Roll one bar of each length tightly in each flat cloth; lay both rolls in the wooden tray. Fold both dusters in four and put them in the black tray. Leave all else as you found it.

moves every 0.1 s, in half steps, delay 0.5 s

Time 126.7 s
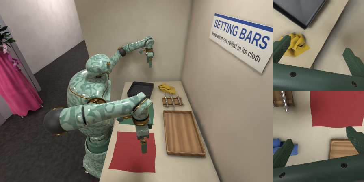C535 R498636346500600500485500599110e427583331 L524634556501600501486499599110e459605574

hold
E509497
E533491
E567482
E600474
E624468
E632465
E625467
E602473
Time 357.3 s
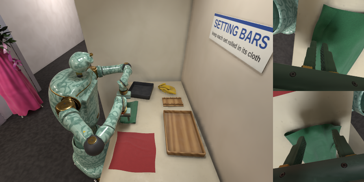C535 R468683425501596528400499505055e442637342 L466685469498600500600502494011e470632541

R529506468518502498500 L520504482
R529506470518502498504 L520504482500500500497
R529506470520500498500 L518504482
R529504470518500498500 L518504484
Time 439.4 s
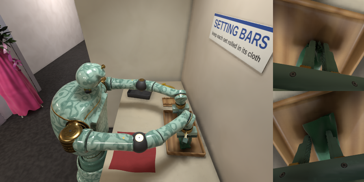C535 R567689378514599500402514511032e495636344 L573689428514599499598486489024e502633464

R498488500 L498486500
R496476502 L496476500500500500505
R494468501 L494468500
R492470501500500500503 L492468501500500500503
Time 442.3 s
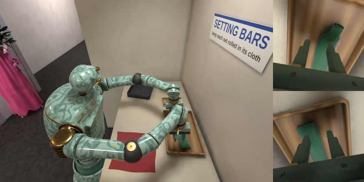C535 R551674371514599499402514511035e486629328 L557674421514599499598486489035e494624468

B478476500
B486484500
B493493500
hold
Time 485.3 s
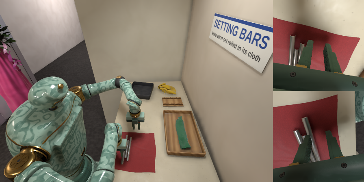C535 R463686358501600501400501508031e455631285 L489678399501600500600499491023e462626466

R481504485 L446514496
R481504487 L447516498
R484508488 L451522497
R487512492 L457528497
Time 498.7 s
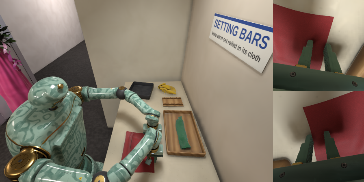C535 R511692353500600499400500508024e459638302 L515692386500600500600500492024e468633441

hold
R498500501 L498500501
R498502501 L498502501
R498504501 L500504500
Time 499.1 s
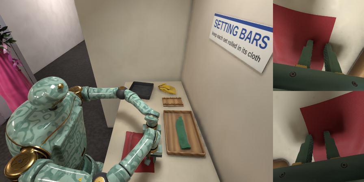C535 R510693353500600499400500508024e459638301 L514692386500600500600500492024e468634441

R498504501 L500506500
R500506500
R500506500500500500495 L498506501500500500497
R498506501
R496506499501500502497 L496504499501500502495
R496504499 L494504500
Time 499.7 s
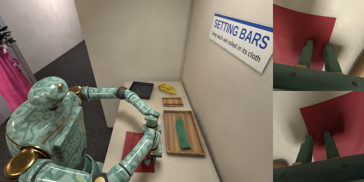C535 R510693353500600499400500508024e459638301 L514693386500600500600500492024e468634441

R496504499500500500496 L494506500501500502497
L494504502
R494504500500500500497 L494504500500500500496
L494504500
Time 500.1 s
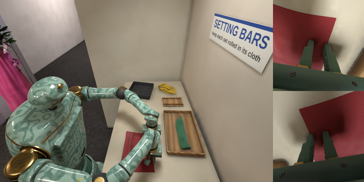C535 R510693353501600499400501508017e459638300 L514693386501600500600499492016e468634442

R496504499501500502497 L494504500501500502497
R496504501
R496504499 L494504502501500502505
R494504500
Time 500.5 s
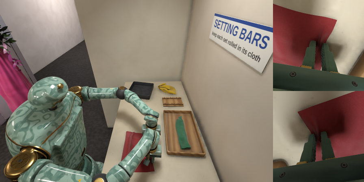C535 R509693353501600500400501508013e459638300 L514693386500600500600500492013e468634442

R494504500500500500497 L494506500500500500497
L496504499
R498506501 L496504501
hold
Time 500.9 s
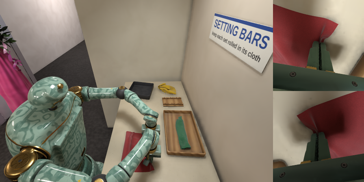C535 R508693353500600500400500508003e459638299 L513693386500600500600500492002e468634442

R498504501
R498504501498500501504 L498506501501500502504
hold
hold
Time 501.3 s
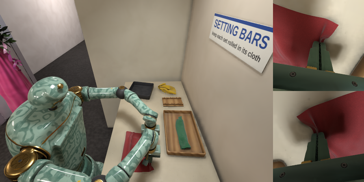C535 R508693353501600500400501508002e459638299 L512693386501600500600499492002e467634443

hold
L498504501
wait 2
R492492501501500502500 L492492501
R486478502 L485480501
R482468504 L482470502
R478468503502500499500 L477470501499500498500
R475472502501502497500 L475474500499500496500
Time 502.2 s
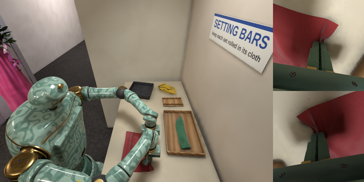C535 R508693353501600499400501508002e459638299 L512693386500600500600500492002e467634443

R473476502501500496500 L473476500499500496500
R473476502499500496500 L472476503501500496500
R473476502499500496500 L472476503501500496500
R473478502499500496500 L473478502500500494500
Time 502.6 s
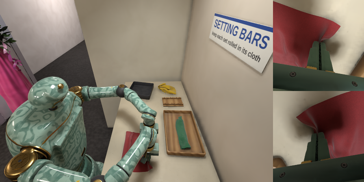C535 R505689353500600500400500508002e459636297 L509689387500600500600500492002e467632445

R472478503500500494500 L473478502
R470480504500500494500 L469480502499500496500
R469482502500500494500 L467482502500500494500
R469484502499500496500 L469486502500500494500
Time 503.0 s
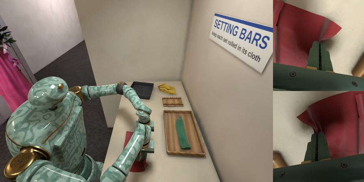C535 R500684354504600500400504509002e458632293 L504684387504600500600496492002e467629450

R467486502498500494500 L469488502500500494500
R465490503500500494500 L467490502500500494500
R465492503500500494500 L465490503500500494500
R465492503500500494500 L465490501500500494500
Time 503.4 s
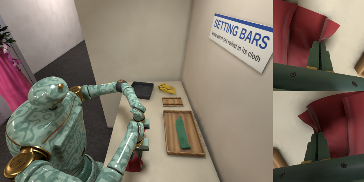C535 R494680354508600500401508509002e456629289 L498680387508600499599492492002e466627454

R465492503498500494500 L465492503500500494500
R465494503498500494500 L465494503500500494500
R465494503500500494500 L465496503500500494500
R467498502500500494500 L465498503498500494500
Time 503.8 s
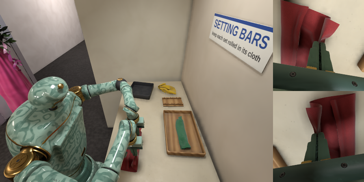C535 R486677354514599500401514509002e455626286 L490677388514599499599486492002e465626458

R467500502498500494500 L465500503498500494500
R465504503498500494500 L465504503501500496500
R465506503 L467508502501500496500
R465508503501500496500 L466510500501500496500
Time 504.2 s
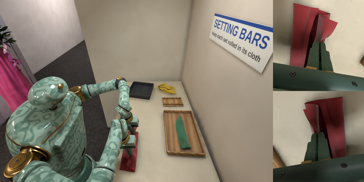C535 R480676355518598499402518509002e454624284 L484676388518598499598482492002e464625460

R465510503 L465510501501500496500
R467512502499500496500 L467510502501502496500
R467512502499500496500 L467512502499502496500
R470514504499500496500 L469514502499500496500
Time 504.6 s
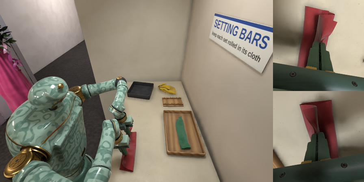C535 R473676355523597499403523509002e453622283 L477676388523597499597477492002e464625461

R470516504e505512503 L469516502
R471520501 L469520502
R471522501 L472522503
R472524503 L473522502
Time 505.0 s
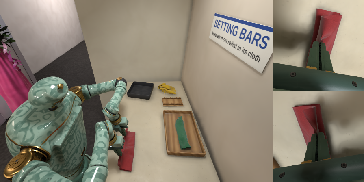C535 R466679355525597499404526509002e453621283 L470679389526597499596474491002e464626461

R474522504 L475522502
R484514501 L484514501
R494504500 L492504501
hold
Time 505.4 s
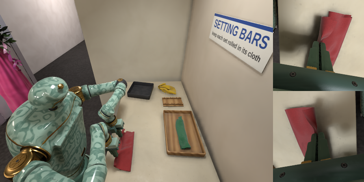C535 R459683356527596498404527509002e454623285 L463684389527596498596473492002e464630460

hold
hold
R496502501 L498504501
R494508500501500502500 L494508500501500502500
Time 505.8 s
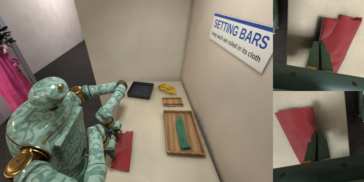C535 R455686356527596498404527509002e455625286 L460687389527596498596473492002e464632460

R492510501 L492510501
R492510501501500504500 L492510501501500504500
R492508501 L492508501499500504500
R492508501499500504500 L492506501499500504500
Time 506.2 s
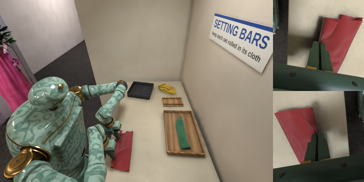C535 R455686356526596498404526509002e455625286 L460687389527596498596473492002e464632460

R490506501499500504500 L490506501
R488504502499500504500 L487506500501500504500
R487504500501500504500 L487504500501500504500
R487504500501500504500 L489504499499500504500
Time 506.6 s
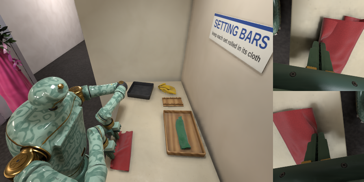C535 R454689356524597499403524509002e455626286 L458689389525597499597475492002e464633459

R492502501 L492502501
hold
hold
hold
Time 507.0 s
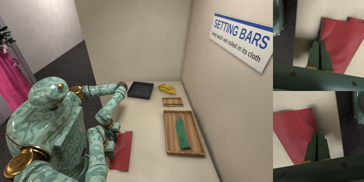C535 R452690357521598499403522509002e455627287 L456690389522598499597478492002e464635459

hold
hold
hold
R500502500501500508500 L500502500502500508500
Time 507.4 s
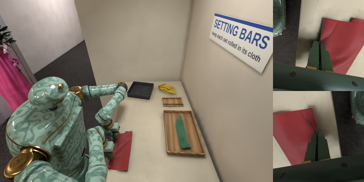C535 R451690357520598499402520509002e455628287 L455691390521598498597479492002e464636460

R500506500501500515500 L500506500503500516500
R502508499502500518500 L502508499502500518500
R502506499502500518500 L502506499500500519500
R500506500502500520500 L500504500500500519500
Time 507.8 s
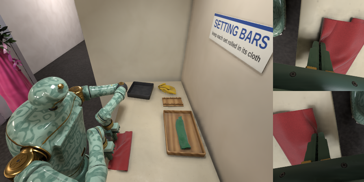C535 R451690357520598499402520509002e455628287 L455691390521598498597479492002e464636460

R500504500502500518500 L500504500499500517500
L500502500499500511500
R500500500
hold
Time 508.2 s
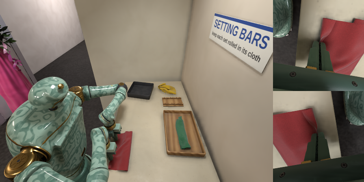C535 R451692356510600499401510509002e455630285 L455692389510599500599490492002e464637460

hold
hold
hold
L500500500
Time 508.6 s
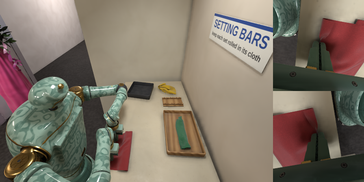C535 R451693356500600500400500509002e454632284 L456693389500600500600500491002e463640462

hold
hold
hold
hold
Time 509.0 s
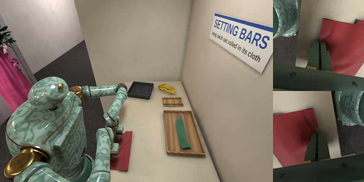C535 R451693356500600500400500509002e454632284 L456693389500600500600500491002e463640462

R498500501501500502510 L500500500501500502510
hold
R500500500501500502500
R500498500501500502506 L498500501500500500506
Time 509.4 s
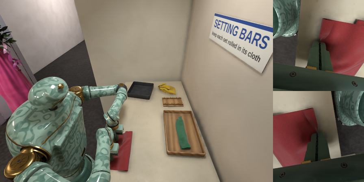C535 R451693356500600500400500509002e454632284 L456693389500600500600500491002e463640461

L498500501501500502500
hold
hold
hold
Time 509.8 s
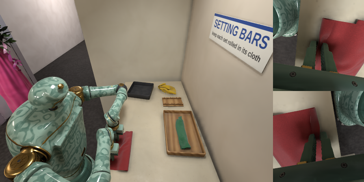C535 R451693357499600500400499509012e454632284 L456693389499600500600501491012e463640461

R500500500500500500504 L500498500500500500504
R502500499500500500507 L502496499500500500508
L504496499
R502498499500500500503 L502496499500500500504
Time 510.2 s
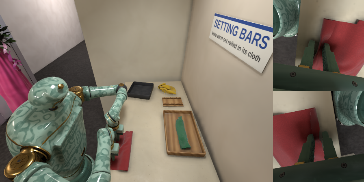C535 R451693357498600501400498509018e454632284 L456693389498600500600502492018e463640461

L502496499
R502498499 L502496499
hold
hold
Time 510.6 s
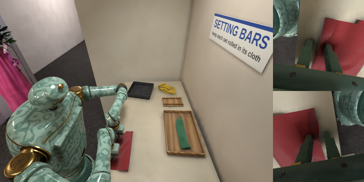C535 R452693356498600501400498509025e454632284 L456693389498600500600502491026e463640461

hold
R499500498501500502500 L502498508
R501500496 L506500517501500502500
R502500493499500503500 L507500521
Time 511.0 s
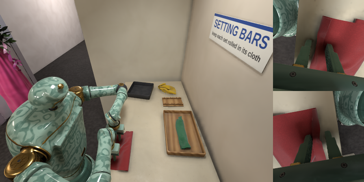C535 R452693356498600501400498509028e454632283 L457692389498600500600502491030e463639461

R502498493499500503500 L507500521501500502500
hold
hold
R497500499
hold
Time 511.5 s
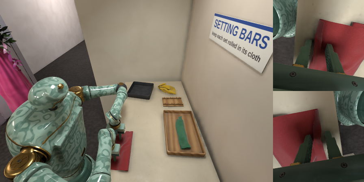C535 R452693356497600501400497509028e454632283 L458692391497600500600503491030e463639463

hold
R496500499 L494502502
R492502496 L490502503
R489502497 L489502504
R489500499 L488500502
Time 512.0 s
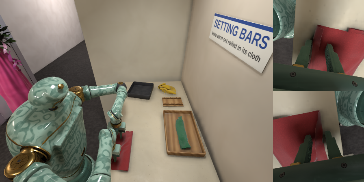C535 R453693355496600500400496509028e453632282 L458692393497600500600504491030e462639465

R488498502501500502500 L488500502499500503500
R488498502 L487498500
R488498502 L487498500
R487500500 L487498500
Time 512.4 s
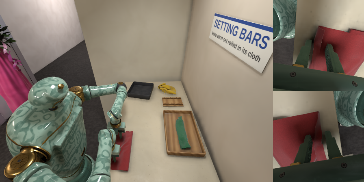C535 R452693354496600500400496509028e453633282 L457693394497600500600503491030e462639466

R487500500 L488500502
R489498499 L488500502501500502500
R490498501501500502500 L485500501
R488500502 L485498501
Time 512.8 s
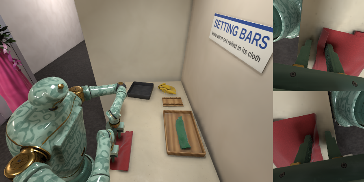C535 R450693355495600501401495509028e453632282 L455693394495600500600505491030e461640466

R488500502 L487498500
R488498502 L488498502
R489498499 L487500500501500502500
R487500500499500503500 L487500500
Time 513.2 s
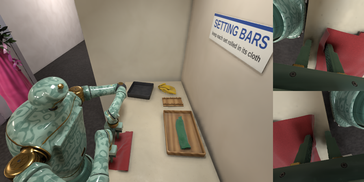C535 R447693355495600501401495509028e453632282 L453693394495600500600505491030e461640466

R488500502 L487498500
R488498502e501506502 L488498502
R490498501 L488500502
R489500499 L486500502501500502500
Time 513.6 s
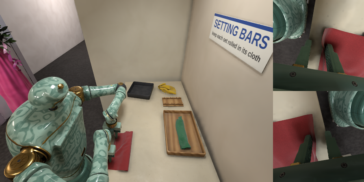C535 R445693355494600501401494509028e453632282 L450693394495600500599505491030e461641466

R488500502501500502500 L485498501
R488498502 L487498500
hold
hold
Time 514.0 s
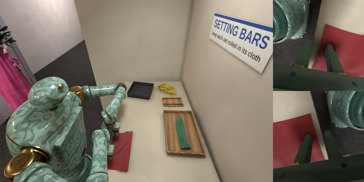C535 R443693355493600500401493509028e453632282 L448693394494600500599506491030e461641466

hold
R506484498499500498500 L507484502499500498500
R513470496501500496500 L513470502499500496500
R523470494501500496500 L524472503499500496500
